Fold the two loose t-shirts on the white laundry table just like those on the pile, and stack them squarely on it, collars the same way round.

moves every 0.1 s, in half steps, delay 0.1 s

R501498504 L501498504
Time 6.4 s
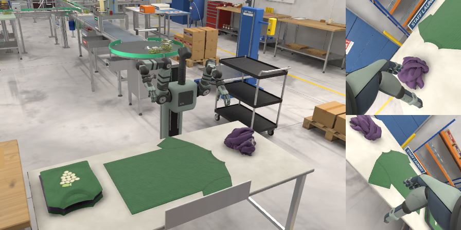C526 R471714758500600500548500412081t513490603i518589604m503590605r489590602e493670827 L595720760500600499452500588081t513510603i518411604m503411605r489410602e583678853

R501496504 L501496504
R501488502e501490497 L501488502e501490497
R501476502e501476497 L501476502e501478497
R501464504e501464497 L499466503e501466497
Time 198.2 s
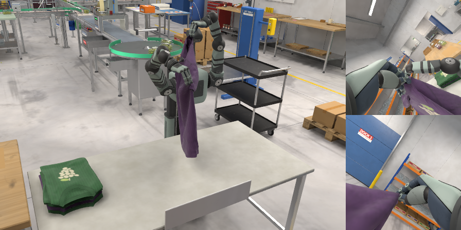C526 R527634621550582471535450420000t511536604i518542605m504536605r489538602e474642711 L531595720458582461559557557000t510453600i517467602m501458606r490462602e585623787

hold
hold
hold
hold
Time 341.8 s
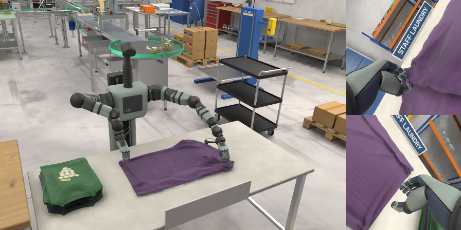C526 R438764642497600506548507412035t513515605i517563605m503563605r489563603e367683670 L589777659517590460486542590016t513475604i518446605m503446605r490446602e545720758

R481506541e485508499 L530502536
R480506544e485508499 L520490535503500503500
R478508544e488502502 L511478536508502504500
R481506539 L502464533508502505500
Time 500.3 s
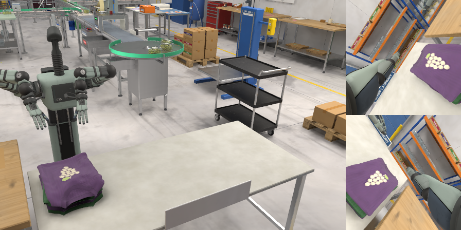C526 R330697617503600496560495420025t546587562i522620581m504629586r485622582e251646664 L379700638503599489471511595024t547413562i522381584m503372585r485378582e405655722

Lt509507504i499502502m500501502r500501501
Lt519528517i498511510m500510509r501505505
Lt512553532i497519515m500522516r502513511
Lt484573538i497521514m500534517r503519514
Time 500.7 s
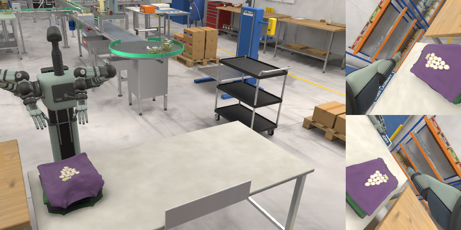C526 R330697617503600496560495420025t546587562i522620581m504629586r485622582e251646664 L379700638503599489471511595027t555419567i521386588m503374588r485379583e405655722

Lt452575527i497518510m500525511r504526515
Lt457550513m500516505r503519510
Lt469528500m500508501r501512505
Lt487512497r500505502
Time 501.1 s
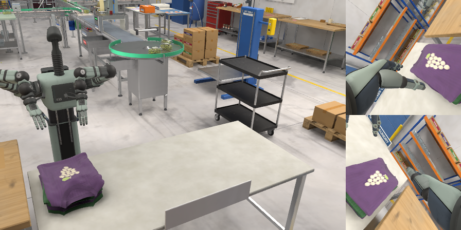C526 R330697617503600496560495420025t546587562i522620581m504629586r485622582e251646664 L379700638503599489471511595079t527499606i518409604m503406605r489405600e405655722

Lt493506498
Rt509494504i499496505m500498502r500499501
Rt519473517i498489511m500490509r501495505 Lt498501500
Rt512447532i496476519m500476516r502487512
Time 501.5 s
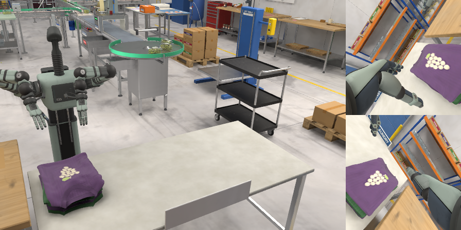C526 R330697617503600496560495420025t548586563i522620582m504629586r485622582e251646664 L379700638503599489471511595081t514511603i517411604m503410605r489410602e405655722

Rt484427538i496475517m500473515r503478516
Rt452425526i497483511m500475510r503477514
Rt457450512i499489505m500484505r502487507
Rt469473500m500489502r502489504
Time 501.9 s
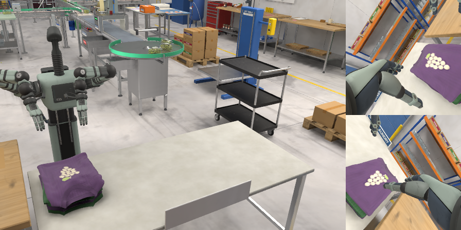C526 R330697617503600496560495420067t545518603i518595602m504601603r488601598e251646664 L379700638503599489471511595081t513511603i517411604m503410605r489410602e405655722

Rt486489497
Rt492494499i500499501
Rr500498501
Rt499499500
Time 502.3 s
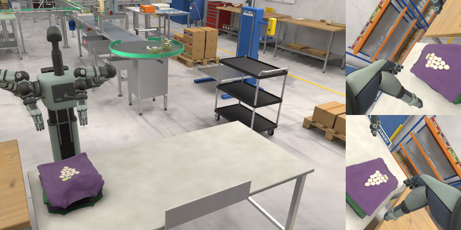C526 R330697617503600496560495420081t513491603i518590604m504590605r490591602e251646664 L379700638503599489471511595081t513511603i517411604m503410605r489410602e405655722

hold
hold
hold
hold
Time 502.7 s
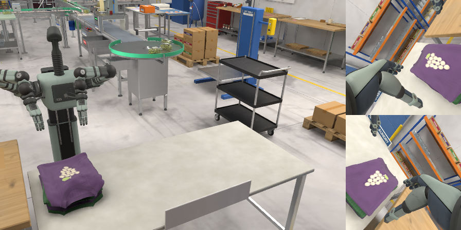C526 R330697617503600496560495420081t512490603i518589604m504590605r490590602e251646664 L379700638503599489471511595081t513511603i517411604m503410605r489410602e405655722

hold
hold
hold
hold
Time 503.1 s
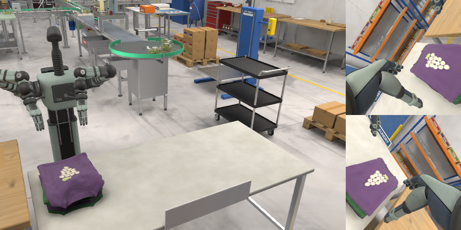C526 R330697617503600496560495420081t512490603i518589604m504590605r490590602e251646664 L379700638503599489471511595081t513511603i517411604m503410605r489410602e405655722

done
